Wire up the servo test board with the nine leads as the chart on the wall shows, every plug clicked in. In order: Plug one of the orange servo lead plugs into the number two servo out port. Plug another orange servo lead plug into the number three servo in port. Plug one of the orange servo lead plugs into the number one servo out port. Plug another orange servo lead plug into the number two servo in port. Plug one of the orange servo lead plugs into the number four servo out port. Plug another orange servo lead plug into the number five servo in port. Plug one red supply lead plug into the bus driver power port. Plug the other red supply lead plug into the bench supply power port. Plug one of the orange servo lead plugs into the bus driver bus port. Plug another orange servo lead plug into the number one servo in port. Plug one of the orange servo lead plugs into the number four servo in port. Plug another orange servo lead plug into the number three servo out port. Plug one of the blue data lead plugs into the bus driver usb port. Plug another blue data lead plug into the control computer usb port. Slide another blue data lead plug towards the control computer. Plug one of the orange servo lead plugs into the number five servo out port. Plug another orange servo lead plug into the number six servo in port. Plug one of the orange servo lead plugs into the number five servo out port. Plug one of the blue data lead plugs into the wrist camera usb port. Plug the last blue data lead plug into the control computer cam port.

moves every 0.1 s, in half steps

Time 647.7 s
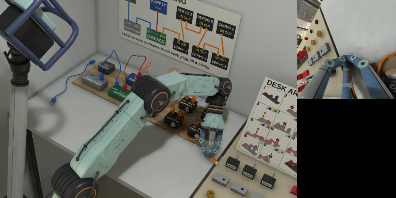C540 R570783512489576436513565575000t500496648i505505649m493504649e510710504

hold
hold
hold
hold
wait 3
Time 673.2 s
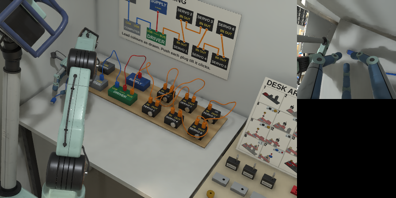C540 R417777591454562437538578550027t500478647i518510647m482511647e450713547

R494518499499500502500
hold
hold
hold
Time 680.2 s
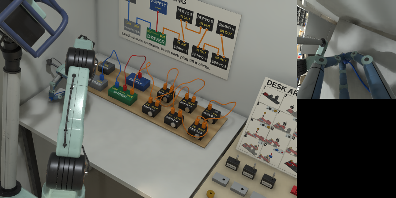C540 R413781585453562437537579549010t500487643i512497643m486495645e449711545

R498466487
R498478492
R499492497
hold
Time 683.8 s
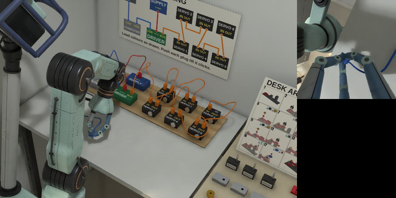C540 R462774525474590466554543572010t500487643i511497643m486495645e452673477

hold
hold
hold
hold
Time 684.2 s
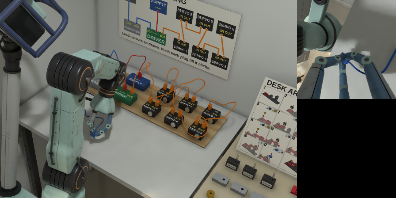C540 R462774526474590466554543572010t500487643i511497643m486495645e452673478

hold
hold
R501492529506500494500
R502484558512498491500
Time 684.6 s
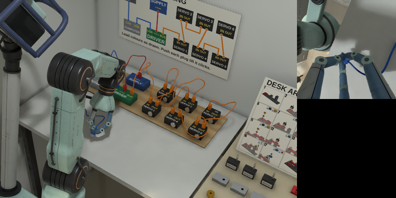C540 R462772530477592469555539574010t500487643i511497643m486495645e453673478

R501480578516498489500
R500478589520498486500
R497476594523498486500
R491474595523498486500
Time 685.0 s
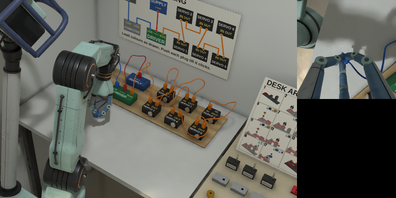C540 R463767549487597482557523579010t500487643i511497643m486495645e455673482

R487476595522498487500
R480474593522498487500
R473474591523498486500
R466474590523498486500
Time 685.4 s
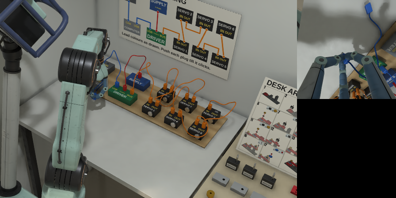C540 R458762570497600497557504582010t500487643i511497643m486495645e456675488

R462478589522498487500
R460482588522498487500
R459488587522498487500
R457492589523498489500
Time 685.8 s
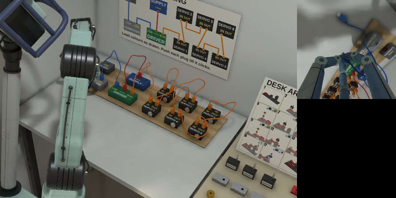C540 R450758589507599512555487582010t500488643i511497643m486495645e455677497

R459498590521498489500
R465500589521498489500
R473500594523498489500
R483500593523498489500
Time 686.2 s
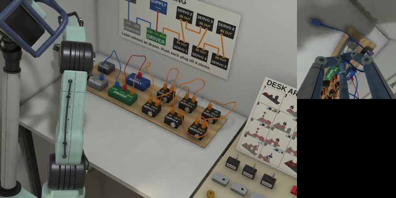C540 R443757610515595527552470580010t500488643i511497643m486495645e451681509

R502504593522496487500
R521508592521496489500
R541516586518498490500
R553522579518498490500
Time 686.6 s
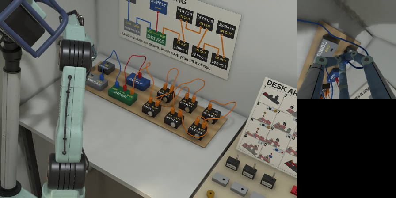C540 R449759629522589539548455576010t500488643i511497643m486495645e449687520

R563526569517498492500
R564528556516498493500
R557528542513498494500
R545524530509498494500
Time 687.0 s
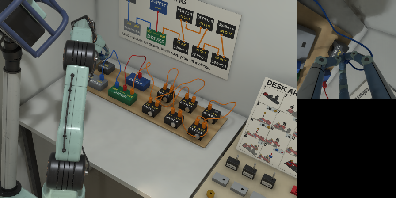C540 R461765641525584548544446572010t500488643i511497643m486495645e451692527

R532518520508500495500
R523514512
R513508506
hold
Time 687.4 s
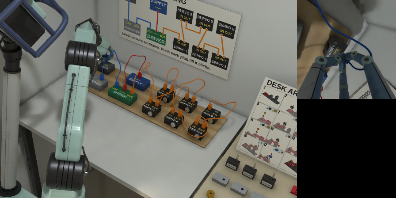C540 R465767643527583550544444570010t500488643i511497643m486495645e453694529

R502500501
hold
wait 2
R503506502495500497500
R505512503490502494500
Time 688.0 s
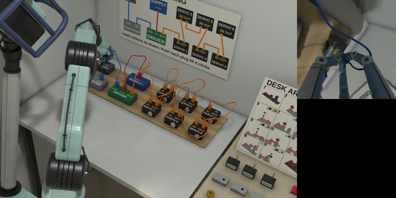C540 R466768644527583549543444571010t500488643i511497643m486495645e452694530

R503514502
R500510500
R501510498
R500510500
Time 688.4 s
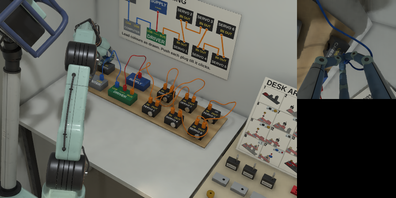C540 R466770644529584546543446572010t500488643i511497643m486495645e452696532

R500510500
R500510500t500490503
Rt500485503
Rt500481504
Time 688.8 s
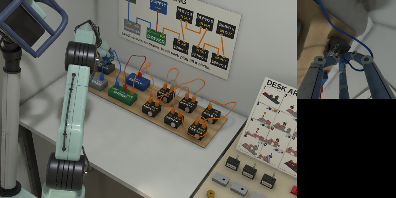C540 R466771644529584546543445572015t500481644i512496643m487493644e452696532

Rt500493502
Rt500505499i467493476
Rt500513497
R500512500
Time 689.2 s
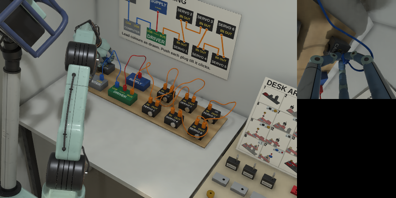C540 R466771644529584546543445572017t500479645i512496643m487493644e452696532

R500518500
R500520500497500501500
R500522500
R502522501
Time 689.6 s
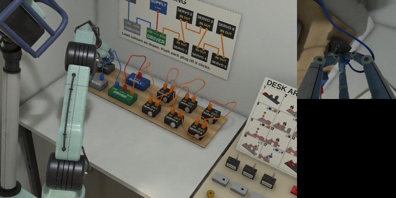C540 R466772643529584546543445572013t500484644i512495642m487493643e452696532

hold
R501520503
hold
hold
R501522503
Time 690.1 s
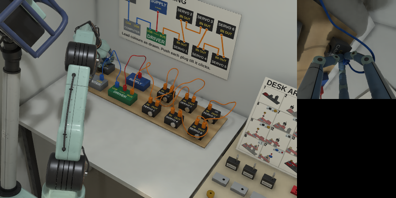C540 R466772643529584546543445572013t500484643i512495642m487493643e452696532

R501524503
hold
R501524503
hold
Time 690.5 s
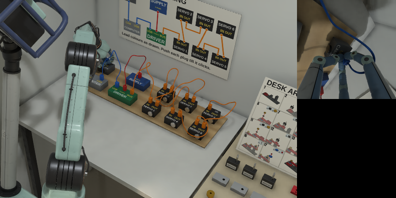C540 R466773643529584546543445572013t500484643i512495642m487493643e452696532

hold
hold
R502518504492500505500
R504512505485500509500
R504510505481500512500
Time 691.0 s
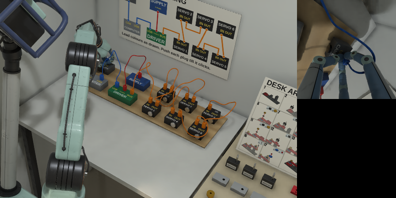C540 R466772644527587542544450575013t500484644i512495642m487493643e452698534

R503508507481500512500
R503508507481500512500
R503510507481500512500
R502514504488500509500t500498501
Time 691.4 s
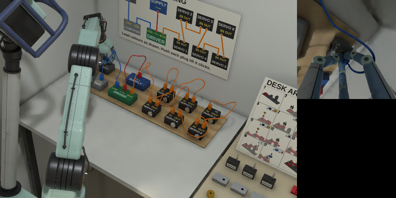C540 R467772644519594530548465580014t500484644i512495642m487493643e453704540

R502516501
R500518500
R501520503
hold
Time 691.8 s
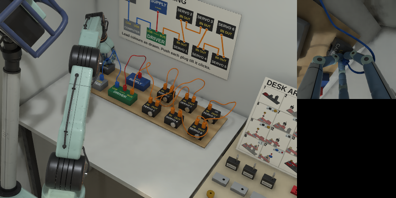C540 R467773644517594529548466581015t500482645i512494642m487492642e454705541

hold
R501514503493500503500
R502508504489500507500
R502506504484500511500
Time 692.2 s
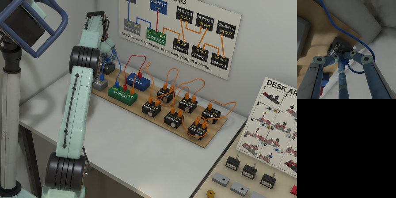C540 R467773645515596525549471582015t500482645i512494642m487492642e454708543

R502506504481500512500
R502506504482500510500
R501508503486500508500
R500512500492500505500
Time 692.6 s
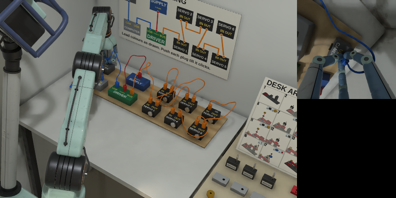C540 R467773645508599514551484585015t500482645i512494642m487492642e455719550

R500516500
R500520500
R500522500
hold
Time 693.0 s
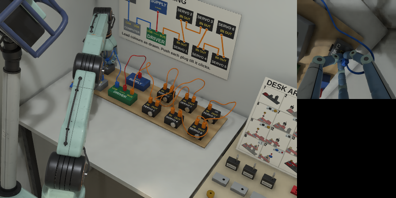C540 R467774645507599513551485585016t500482645i512493642m487490642e455720551

Rt500501499
R501512503t500503498
hold
Rt500504498
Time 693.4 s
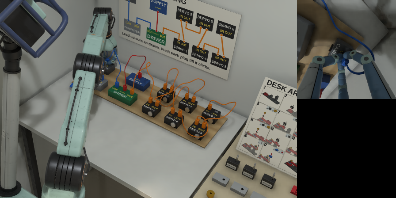C540 R467775645507599513551485585016t500483644i512493642m487490642e455720551

Rt500495503i476499487m525501486
R499506502t500492504i511517505m491523505
R499502502t500491504i514521505m487527505
R500502500t500491504i515522505m486528505
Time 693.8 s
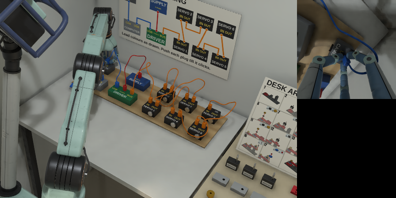C540 R467774645507599513551485585021t500482645i518505645m483506645e455721551

R500502500t500490504i507514502m492514502
Rt500490504i502509501m501500501
R498502499t500490503i499504500m504494500
R496500495t500490503i498501500m504493500
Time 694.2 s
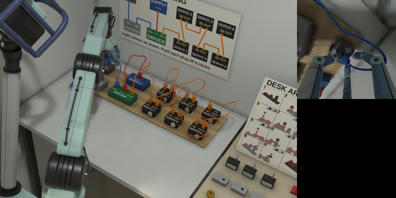C540 R467774645507599513551485585037t500479646i524519647m477516647e455720551

R494498491i498498500
R491494485i498497499
R486490477i498496499
R478480468t500498500i498496499
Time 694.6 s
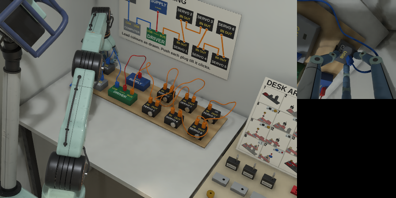C540 R465773642507599513551485585038t500470649i522516647m479512647e454714547

R467474459t500505499i498496500
R456470450500498500500t500506498
R448470440500496500500t500506498i499498500
R442472434496496502500
